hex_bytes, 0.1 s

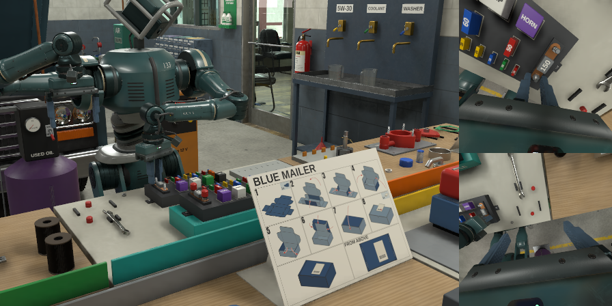R -430 306 1321, 0 100 -1, -84 0 -54, 108. L -235 522 1442, 0 100 0, -62 0 -79, 20. Base. Camera 1431, 0 29 96, 100 0 0

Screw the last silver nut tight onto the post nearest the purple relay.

7C974984E80280079A59A8147C175B7F580580DD0F800800800
